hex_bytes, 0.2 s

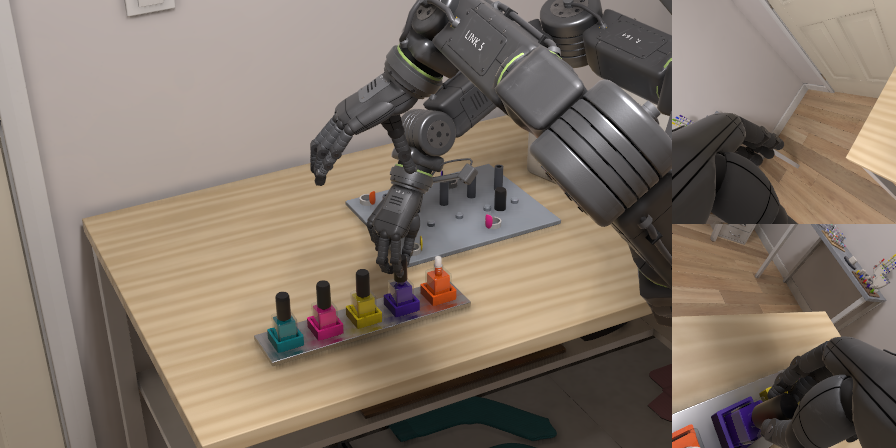R 59 907 1421, 1 100 2, -58 2 -82, 13, tips 12 27 104, 20 53 105, 5 53 104, -8 34 48, -18 34 44. L 9 580 1112, 0 100 0, 100 0 2, 81, tips 13 10 103, 18 -89 104, 3 -90 105, -11 -90 102, -24 -88 86. Base. Camera 993, -2 51 86, 100 4 0

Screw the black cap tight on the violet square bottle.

8107F980A80A802B8EFFF8008008008008008008008008008008008008008008008007FB802800800800000800800800800800800800800800800800800800800800800800800
